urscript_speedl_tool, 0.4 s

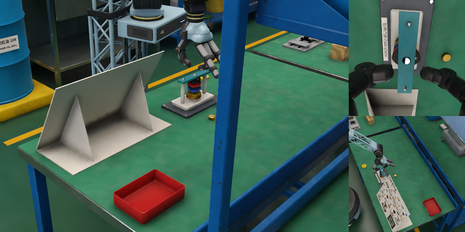R 87 640 1572, 2 100 -3, 73 -4 -68, 37, tips 0 -31 158, 30 125 157, 0 29 160, -30 125 157. Base. Camera 1640, 1 47 88, 100 -2 0

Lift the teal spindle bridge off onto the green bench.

speedl(in_tool([0.001, 0.003, 0.073, 0.04, 0.02, 0.01]), a=5)
rq_move(193)
set_thumb([0.000, 0.000, 0.000])
set_index([0.000, 0.000, 0.000])
set_middle([0.000, 0.000, 0.000])
set_ring([0.000, 0.000, 0.000])
set_base([0.000, 0.000, 0.000])
